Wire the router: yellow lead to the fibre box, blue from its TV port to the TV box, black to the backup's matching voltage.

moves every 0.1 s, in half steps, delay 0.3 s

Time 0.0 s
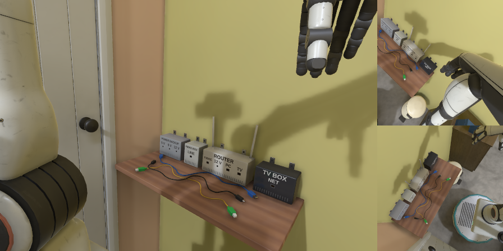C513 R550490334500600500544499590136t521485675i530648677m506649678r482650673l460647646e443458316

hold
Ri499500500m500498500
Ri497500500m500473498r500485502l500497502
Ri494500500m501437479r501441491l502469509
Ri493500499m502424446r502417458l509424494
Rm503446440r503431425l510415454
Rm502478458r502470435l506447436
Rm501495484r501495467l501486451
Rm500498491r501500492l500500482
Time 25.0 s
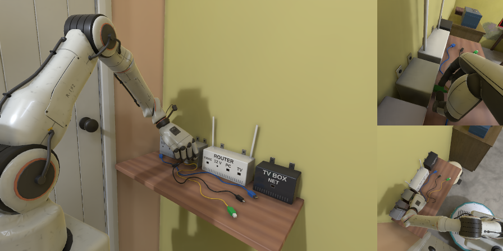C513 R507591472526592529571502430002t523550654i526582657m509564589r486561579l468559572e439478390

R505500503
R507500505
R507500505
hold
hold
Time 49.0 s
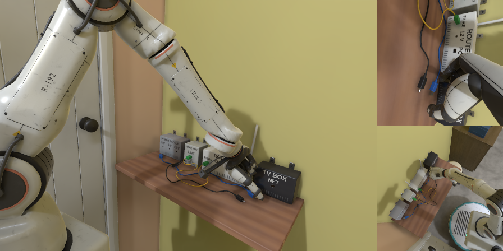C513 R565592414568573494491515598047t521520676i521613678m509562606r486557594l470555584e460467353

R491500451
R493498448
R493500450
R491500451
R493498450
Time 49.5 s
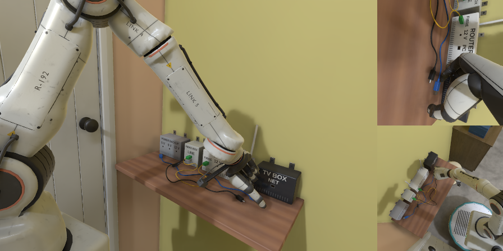C513 R563593403568573495491515598047t521520676i521613678m509562606r486557594l470555584e459466349

R494500454
R496500462
R496498478
hold
R498488502
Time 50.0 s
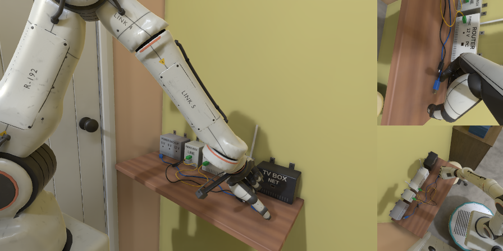C513 R562594391568573495491515598047t521520676i521613678m509562606r486557594l470555584e456464344

R499478504
R499472504
R498472502
R500482502
R500494500
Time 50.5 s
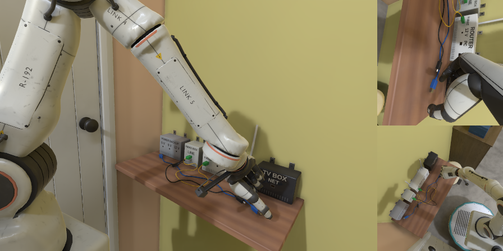C513 R562591389568573495491515598047t521520676i521613678m509562606r486557594l470555584e454463343

hold
hold
R498494502504506497500t500501499i500497495
R497492505509512494500t501506492i501491485
R496494503513516492500t502511483i502489480
R496496501514518489500t501508484i502490485
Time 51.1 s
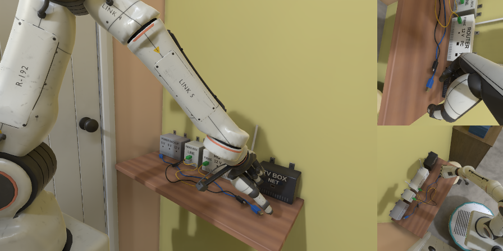C513 R562588389568573495491515598047t521520676i521613678m509562606r486557594l470555584e452462342

R496498503514520487500t500502491i502491493
R496498503514520487500t500505494i501492499
R498500502516522489500t501510496
R498498502518524487500t500502499i500499499m500500499
R496498503518524487500t500496500i500499500m500500499
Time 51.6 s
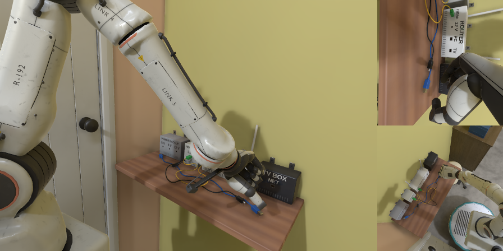C513 R561586390572569492507504600028t523530659i524597657m509562606r486557594l470555584e449462343

R496500503518526487500t501499499m500500501
R497502505520528484500t501507498m500500501
R499502504520528484500t501510496i501491496m500500498r500500498l501500498
R497502505520528486500t500501500i500499500m500500499r500500499l501500500
R499500506513530492500t500501500i500499500r500500501
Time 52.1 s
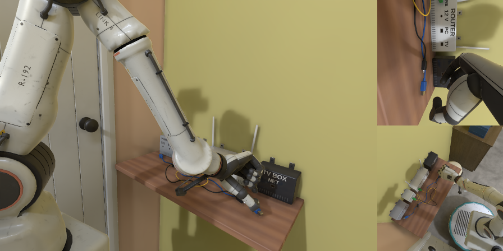C513 R561586391576563488526487596023t523533656i525593656m509562605r486557594l470555584e451462346

R501500506504532501500t501507498i501495498m500500498r500500498l500500498
R503498508501534508500t500502500i499502500m500500501r500500501l500500501
R502498510500534512500l500500501
R502498510498534514500i499505502
R504496510499534516500
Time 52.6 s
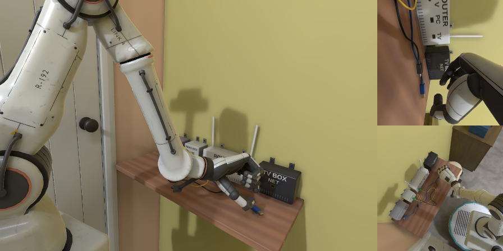C513 R561586391576560474551470580012t524542654i525588655m509562604r486557593l470555584e454465353

R504498510499534516500
R504498511499534516500
R504498511499534516500
R506498509498532514500
R507498507498530514500
